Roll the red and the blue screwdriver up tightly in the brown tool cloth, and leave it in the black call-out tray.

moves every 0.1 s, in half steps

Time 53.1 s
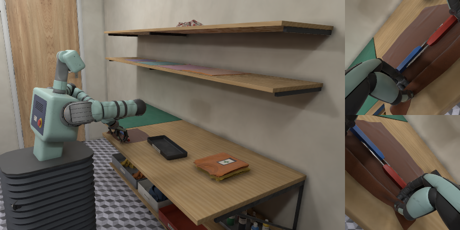C515 R425653649500600500584500554000t513536601i517547603m504549604e459583592 L403652684500600500416500446003t513471605i518455606m504455605e323582708

R504498501t501504499i500496499m500498500 L504500501t500495500i500506499m500505500
R504498501 Lt500494500i500505499m500505500
Lt500493500m500505500
Rt500505499m500499500 Lt500494498i499504499m500502499
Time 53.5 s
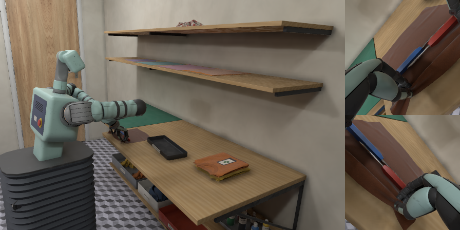C515 R426653649500600500584500554000t514536602i517547604m504548604e459583592 L404652684500600500415500447000t512469606i519459605m504459606e324582708

Ri500496499 Lt501487496i498508497m500504498
R499498497499500502500i500495499 Lt502482493i498512495m500507496
R504486501496500507500t501506498m500499500 L502490501498500506500t502481493
R511472505492500512500 L508474506493500514500
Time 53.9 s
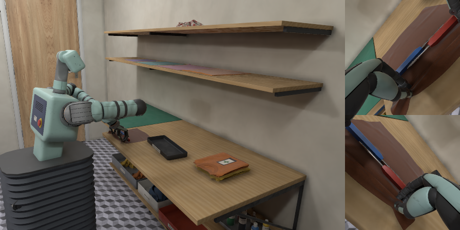C515 R426652650498600499584502554000t513536602i518547604m504547604e460582591 L404652684498600499416498446000t512469606i517459605m503460606e324581708

R518466509490500515500i499494498m500498500 L518466509489500517500
R522470510490500519500t501506498 L524468511489500517500
R529478514490500519500 L529478514490500519500
R534488518488500518500t501507498 L531486518490500519500
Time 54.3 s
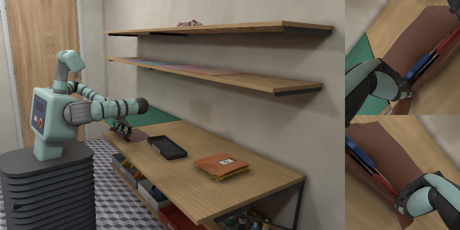C515 R431646653485598490583518553000t513536602i517547604m504546604e463580587 L409646687485598491417482447000t512469605i517459605m502460606e331576707

R533496519489500517500i500493498 L531494518489500517500
R529500517492500516500m500499500 L531500518490500515500
R528504516493500514500t501507497 L528504516490500515500
R529508514491500513500t501508497i499492497m500498499 L526504515491500513500
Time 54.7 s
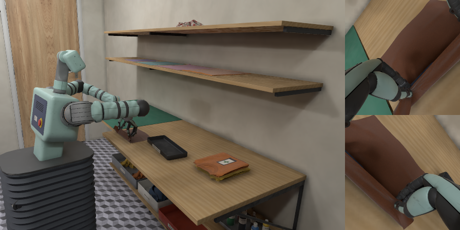C515 R437647657473595483580532551000t513536603i518547605m504545604e464582586 L415647691472594482420467450000t512469605i517459605m502460606e339576706

R518504509493500510500 L518504509494500508500
R506500502
Ri500492497
L498496499
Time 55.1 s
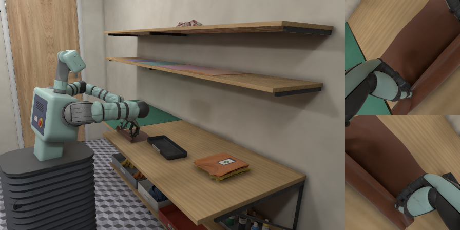C515 R440648658468593480578538550000t513536603i517547605m503545604e463584586 L418647693469593480422463451000t512469605i517459605m502460606e343577706

hold
hold
L499498497
hold
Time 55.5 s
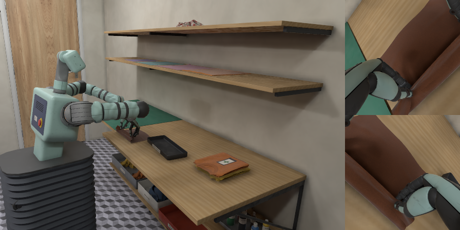C515 R440648658468593480578537550000t513536603i518547605m503545603e463584586 L418647693469593480422463450000t512469605i517459605m502460606e343577706

R498498499
hold
hold
R503496499 L503496499
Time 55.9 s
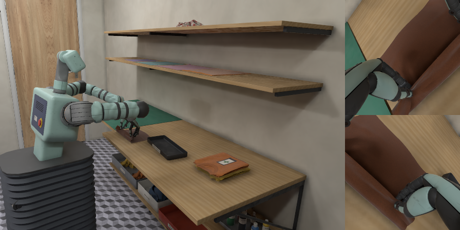C515 R440648658469593480578537550000t513536603i518547605m503545603e463584587 L418647693469593480421463450000t512469605i517459605m502460606e343577706

R508494503t501505498i499494498m500499500 L506494502t502485495i500508497m501503498
R509482504503500495500t500498500i500500499m500504501 L508482503502500497500t502494497i501497500m501496499
R506472502507500490500t500491501i500505500m500507501 L506470502507500490500t501503499i500491500m500489500
R496466495511500483500t500490502i500506501m500507502 L496466495511500483500t501506499i500487501m500488500
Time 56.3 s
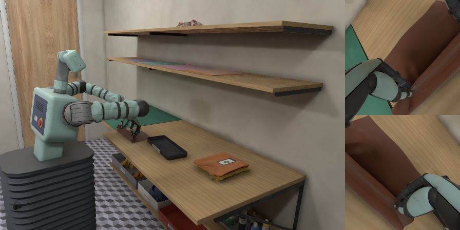C515 R442645660472594482580533551001t513534603i518547604m503548604e463582587 L419644694472594482420467450000t512468604i518457606m503456605e342575706

R483466486515500477500t500491502i500506501m500505501 L483468489515500477500t501507500i499486500m501490500
R469474477519500472500 L470474480519500472500i500493500m501495500
R463482476519500472500t500498500i500501500 L462480475519500472500t500502500e449492505
R475488483512500482500 L474488481512500482500i500502500
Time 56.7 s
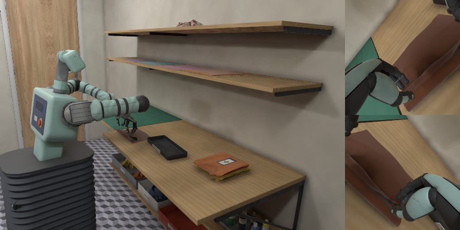C515 R437640656491600495584510554015t513526605i518553605m503553605e463575586 L414639691492600495416490447015t513474604i518446606m503447605e331573707

R491496492
hold
hold
R499496497
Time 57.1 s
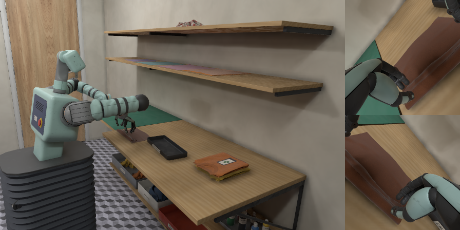C515 R436640656494600497584507554015t513526604i518553605m503553605e463575587 L414639690494600497416493447014t513474604i518448606m503447605e330573707

hold
R497494498
R498494496 L498496496
hold
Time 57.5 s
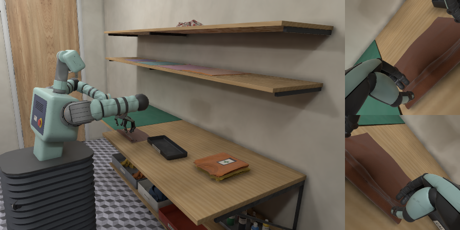C515 R435639656494600497584507554015t513526604i518553605m503553605e463574587 L413639690494600497416493447014t513474604i518448606m503447605e330572707

R499498497
hold
hold
Lt503498500i500496500
Lt522490498i501483501m500490503
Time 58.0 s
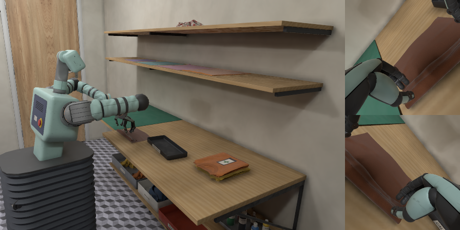C515 R435639656494600497584507554015t513526604i518553605m503553605e463575587 L413639690494600496416493447015t515473604i518446606m503447605e330572707

Lt538474488i503455493m499462503
Lt539460474i504444483m500438491
Lt520452464i503453478m500438479
Lt498459467i502475483
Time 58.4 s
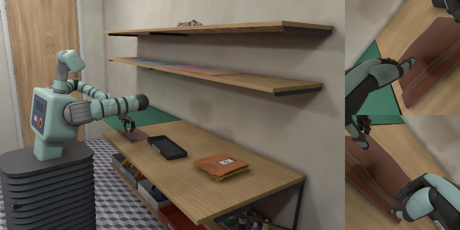C515 R435639656494600497584507554015t513526604i518553605m503553605e463575587 L413639690494600496416493447033t559431576i522388590m503382596e330572707

Lt489474479i501490491m501484487
Lt490489492i501494494m501495494
Lt494496498m500497496
Rt503502500i500504501m500501500 Li500497497
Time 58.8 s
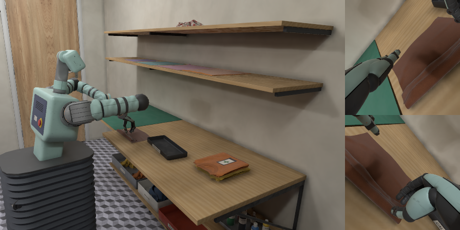C515 R435639656494600497584507554015t513526604i518553605m503553605e463575587 L413639690494600496416493447024t547413563i523380582m504372587e330572707

Rt523512497i501522501m500510503
Rt538527487i503544493m500537503 Lt501500500
Rt539540474i504554482m500560492
Rt519547464i503544478m500558483 Lt499500500
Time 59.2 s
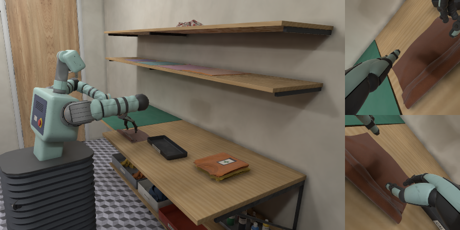C515 R435639656494600497584507554033t555554589i521601597m503598606e463575587 L413639690494600496416493447025t548413562i522379581m503371586e330572707

Rt499540467i502527482m500543476
Lt497499500
Rt490511491i501505494m500508492 Lt496498500
Rt494504499m501502497 Lt498499500
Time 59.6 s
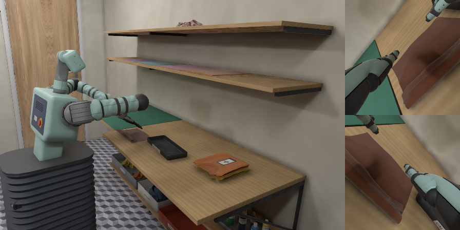C515 R435639656494600497584507554025t549587562i522619583m503628586e463575587 L413639690494600496416493447024t545412562i522379581m503371586e330572707

R496502495502500497500i500502498 L496502495501500496500t501500500
R488512492507502493500 L489512491502498489500t501500500
R477526487513502487500m500501500 L481526485505496482500
R468540483521504483500 L475540476508496474500t501501500
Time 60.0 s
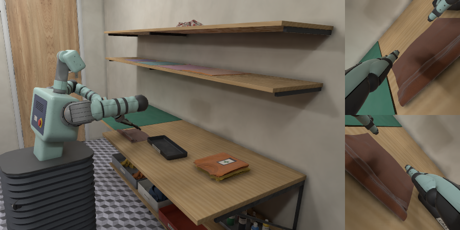C515 R432644654501600504585497553025t547587563i522621582m504630585e462576589 L411644688505600499417503445024t546412562i522379581m503371586e326576707

R462546482525504480500i500502498 L472546474508496469500
R462548482526504479500m500499500e474558528 L471548471509496468500
R465544484522502481500m500501498e483608503 L474542473509498472500t501500500
R473532487517502485500e490642472 L482532481507498478500
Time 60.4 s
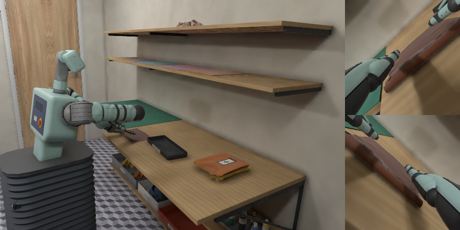C515 R425654652516596521584475548025t547587563i522622580m504628587e457591593 L406654683526596505421525444025t547413562i522379581m503371586e319589707

R486528488511502491500i500499500m500501498e488624463 L490530486504498486500
R496536492i500499501e488584471 L496536492502500494500
R501536496i500499501e490552479 L498534496
R501522498e493532486 L500520500
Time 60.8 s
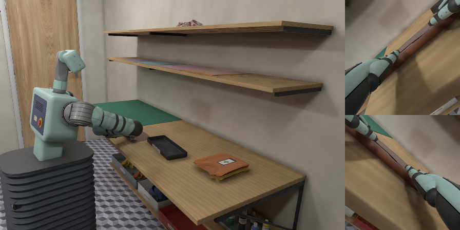C515 R424661651519595524583471547025t547587563i522621581m504629586e455611586 L405661682531595507422529444025t547413562i522379580m503371585e317596706

R509516504501500498500e499522487 L511512505501500498500
R529516517504500498500m499497503e501520484 L529512517502500497500
R547514526504500498500m499496504e506518480 L544510527502500497500i500502502
R551510529501500498500m499496504e505514482 L549506530502500497500
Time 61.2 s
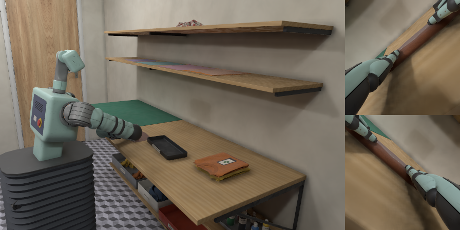C515 R431663656523594527582467546025t547587562i522621581m504630585e455616583 L412664687533594508423532445024t547412562i522379581m503371585e321599705

R551508529500500500500m499496503e504512483 L549500530i500502502
R551504529m499496503e508496491 L548498529i500501500
R552504527m499500499e512482501 L546500528t500501502i500499500
R551502529m499503494e512474508 L549500528503500499500
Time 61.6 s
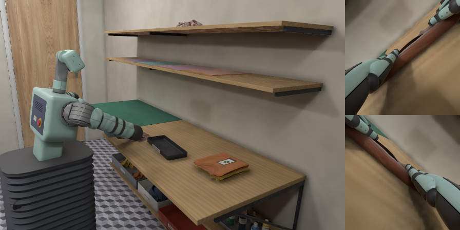C515 R441664662524593527582466546023t547588561i522621581m504626590e456615581 L422664693534594509424533445024t547412561i522380581m503371585e328599705

R552502530500500500500m499504493e511474509 L549502528t500502503
R552502530t499499502m499503495e508476510 L548502529t501502503
R551502529t498499503m500502498e505478511 L548500529t500502503
R552502527502500501500m500500501e502480511 L548500529501500498500i500500499
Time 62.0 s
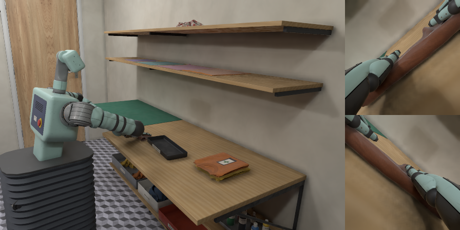C515 R452664670524593528582465546026t547587563i522621581m503630584e457610584 L433664700535593509424534445026t547414564i522379582m503371585e335599705

R542498520 L537498520
R522490510500500500500 L519490508i500500499
R508478503t498501500 L506476502t500500499
R501466498 L498462499t500499499
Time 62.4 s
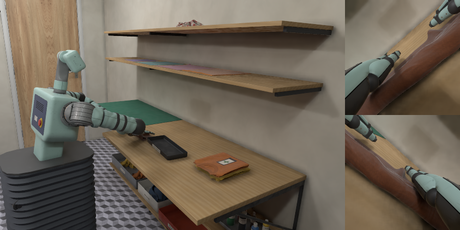C515 R457661672524593528582465545025t546587564i522621581m503629585e458608584 L437661703535593509424534445026t546414564i522380581m503371585e339598704

R498466496t500501499 L496466495t500499498i500500501
Rt501500499 L498482496
hold
R501498498
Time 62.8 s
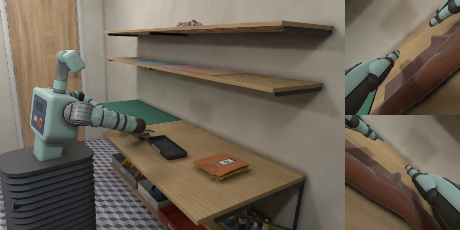C515 R456658672524593528582465545025t546587563i522621581m503629585e459606584 L437658702535593509424534445025t546413562i522379582m503371585e338595705

L501496498
hold
hold
hold
R501498498
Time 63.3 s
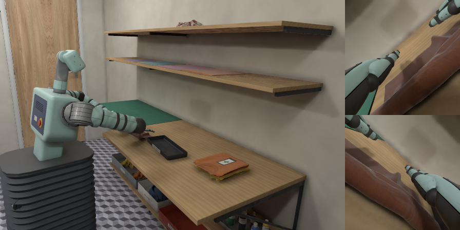C515 R456658672524593528582465545025t547587563i522621581m503629585e459606584 L437658702535593509424534445025t547413562i522379582m503371585e338595705

hold
hold
hold
R483494486499498502500 L479494484501498503500e496494502
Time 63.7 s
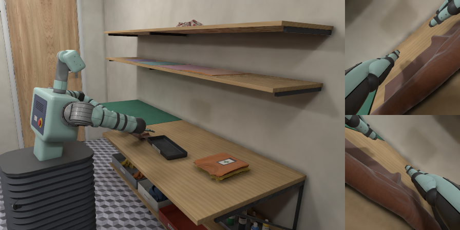C515 R456658672524593528582465546025t547587563i522621581m503629585e459606584 L436658702535593509424534445025t547413562i522379582m503371585e338595705

R464490471498496503500e506500492 L459492468499496504500e482492505
R444488458497494505500e507504486 L438490452498492503500e468496505
R430486449497492505500e505510484 L423488442497490505500e461496505
R439488455497492505500e503512488 L430490449497494505500
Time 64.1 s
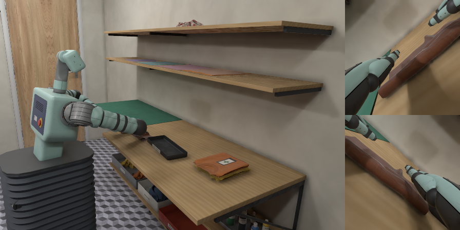C515 R443656663519594527581469551025t547587563i522621581m503629585e461607581 L422656692532594510426531440025t547413562i522379582m503371585e331594706

R456494469497494505500e500510493 L452496464497496505500
R476516482e495514497 L476516479
R493532493e493516500 L493532493
R499528497 L499528497
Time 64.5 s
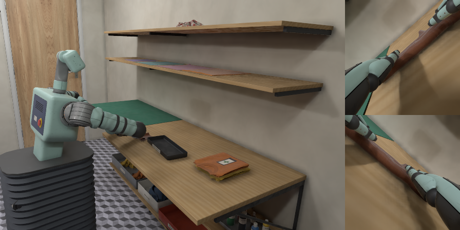C515 R439660660517595526580471552025t547587563i522621581m503629585e460610579 L417661688530595509426529439025t547413562i522379582m503371585e328596706

R504516501 L503516499
R520510513 L520508513
R538510525500500500500m500499502 L537510527i500501501
R547508534501500498500e501480513 L547508534501500498500
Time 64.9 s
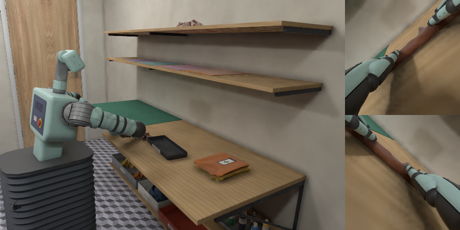C515 R445663664518595527580470552026t547587562i522621581m503630585e460610580 L423663693531595509427530439025t547413562i523378580m503371585e331598705

R549504535i500499502e500480514 L549504535
R549504535501500498500i500499501m500499502e498484513 L547502534501500498500i500501501
R550502533501500498500m500499500e497486515 L547502534
R547502534501500498500t498499502e495488516 L549504535503500499500t499501503
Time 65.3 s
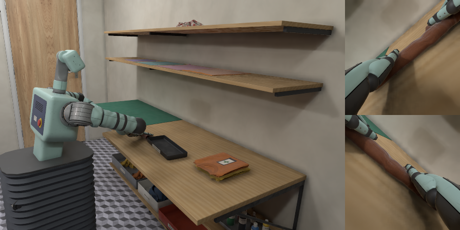C515 R455663672519594528579468552023t548588561i522619584m503628587e460606583 L434664701532594510427531439024t547412560i522380582m503371585e338598704

R547502534501500498500t498499503i500501498e491490518 L549502535
R550502533501500498500m500499500e490492519 L547504534503500499500t500501503
R550502533501500498500m500499500e487494520 L547504534504498498500t500501503
R549502535502500497500m500503496e483496522 L549504535
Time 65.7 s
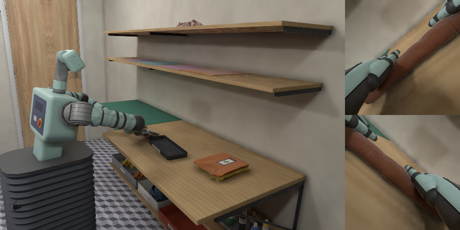C515 R466663680521594529579467552022t546587563i522618585m504625590e458604587 L445664709534593512428534439025t547413563i522380582m503371585e346599702

R549504535m500504495e481498526 L549504535503500499500t499501502
R549504535m500504494e477500528 L549506535
R547500531501500498500m500504495e475500527 L544502531501500498500
R527492518t500501499m500503495 L527494518t501500500
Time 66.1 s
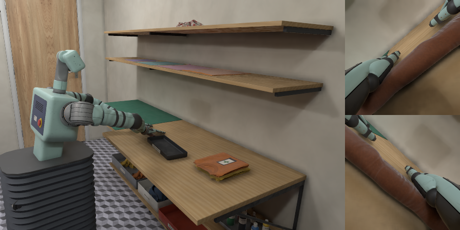C515 R476664687522593529579466552024t546587564i522618585m504627588e453603592 L454664716534593511428534439025t546414564i522380582m503371585e355599699

R508482506m500500499 L509484504t501500499
R501468498i500499500 L501470498
R496458495i500502497m500499500 L498460496t500499499
R491460492495498504500t501500500m500503496 L491460492500500507500t500499499e504462505
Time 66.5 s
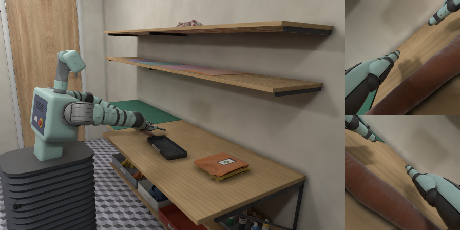C515 R476658687522593529579466552021t546587563i522617586m504625591e455600592 L455658716534593512428534439025t547413563i522380582m503371585e355596700

R487464487489498509500 L486460488496502514500e508448506
R483454482482498512500 L480452487493502522500e508432506
R479442477476498518500 L472442484491502528500t501500500
R474436473472498520500t499501500 L470436480489504531500
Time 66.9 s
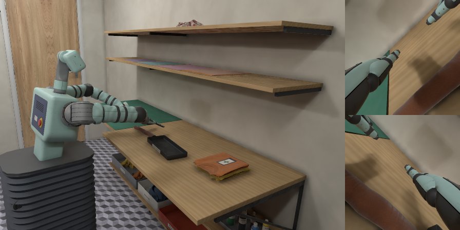C515 R472648683511598515581483557023t548587563i522618585m504626589e459592590 L450648713518598506423518439025t547413563i522380582m503371585e355581702

R473438475473496518500m500499500e504450505 L471436478489504531500
R477448480478496515500m500503496 L476448482492502526500
R483462486485498512500m500503496 L483462486494502520500t499499500
R492480490491500506500 L490480493495502511500
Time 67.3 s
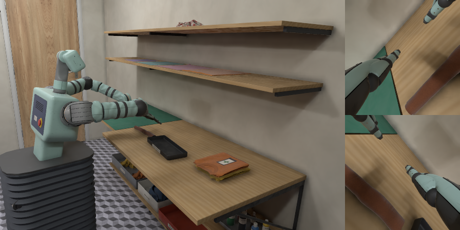C515 R467638679501600501580499560022t546587563i522618585m504626590e460583591 L445638710501600500420501440025t547413563i522380582m503371585e355569701

R498492496496500502500
L499496497
R499496497
hold
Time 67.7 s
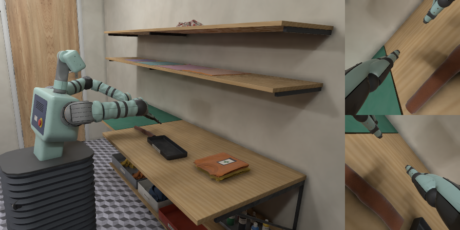C515 R468638679500600500580500560022t546587563i522618585m504626589e460583591 L444638710500600500420500440025t547413562i522380582m503371585e355568701

hold
hold
L500498500
hold
hold
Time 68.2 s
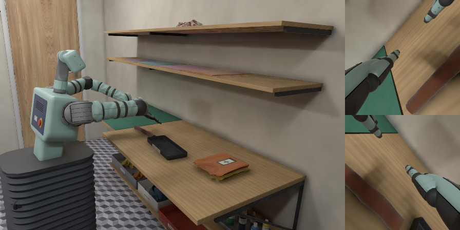C515 R468638679500600500580500560022t546587563i522618585m504626589e460583591 L445638711500600500420500440025t547413562i522380582m503371585e355568701

hold
Lt503502501i500501502m500500501
Lt516516509i498508508m500505505
Lt518540525i497517516m500516513
Lt500564537i496525518m500531517
